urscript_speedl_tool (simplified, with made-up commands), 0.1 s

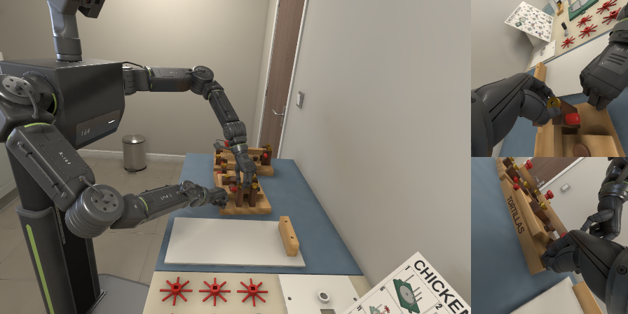R 6 573 828, 46 86 21, 53 -45 72, 0, tips 14 43 101, 20 47 107, 4 34 101, -8 36 47, -18 35 43. L 70 488 853, 0 100 0, -56 0 83, 15, tips 16 -26 103, 19 -55 105, 5 -51 104, -9 -36 47, -18 -35 43. Base. Camera 1469, 4 41 91, 100 -10 0

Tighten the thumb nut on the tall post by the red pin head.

right: speedl(in_tool([0.002, 0.003, 0.002, 0.00, 0.00, 0.00]), a=5)
right: rq_move(255)
right: set_thumb([0.000, 0.000, 0.000])
right: set_index([0.000, 0.010, -0.001])
right: set_middle([0.000, 0.000, 0.000])
right: set_ring([0.000, 0.000, 0.000])
right: set_little([-0.001, 0.007, -0.009])
left: speedl(in_tool([-0.001, -0.001, 0.005, 0.00, -0.04, 0.47]), a=5)
left: rq_move(255)
left: set_thumb([0.000, 0.000, 0.000])
left: set_index([0.000, 0.000, 0.000])
left: set_middle([0.000, 0.000, 0.000])
left: set_ring([0.000, 0.000, 0.000])
left: set_little([0.000, 0.000, 0.000])
set_base([0.000, 0.000, 0.00])
